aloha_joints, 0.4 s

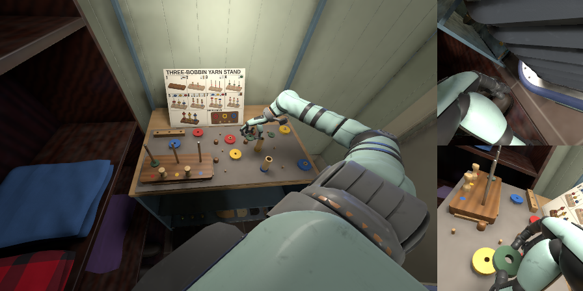R joints -3 73 0 92 136 -80 -16, 356 -430 945, -23 30 -93, 79 61 0, 20, tips 14 16 91, 14 61 92, 5 37 53. L joints -16 15 -32 43 -36 3 38, 39 246 467, -25 13 -96, -85 44 28, 81, tips 13 10 103, 18 -89 104, 3 -90 105. Torso joints 310. Base. Head -36 48. Camera 85 -48 1435, 50 -39 -77, -58 -81 3
[-0.281, 0.254, -0.560, 0.745, -0.634, 0.049, 0.671, 1.00, 0.013, 0.010, 0.103, 0.018, -0.089, 0.104, 0.003, -0.090, 0.105, -0.048, 1.280, 0.000, 1.614, 2.372, -1.400, -0.272, 0.25, 0.014, 0.016, 0.091, 0.014, 0.061, 0.092, 0.005, 0.037, 0.053, 0.310, 0.000, 0.000, 0.000, -0.621, 0.836]

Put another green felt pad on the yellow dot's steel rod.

[-0.281, 0.253, -0.558, 0.744, -0.636, 0.050, 0.669, 1.00, 0.013, 0.010, 0.103, 0.018, -0.089, 0.104, 0.003, -0.090, 0.105, 0.409, 1.167, -0.302, 1.525, 2.369, -1.592, -0.194, 0.07, 0.014, 0.023, 0.089, 0.015, 0.053, 0.089, 0.005, 0.037, 0.054, 0.310, 0.000, 0.000, 0.000, -0.620, 0.836]
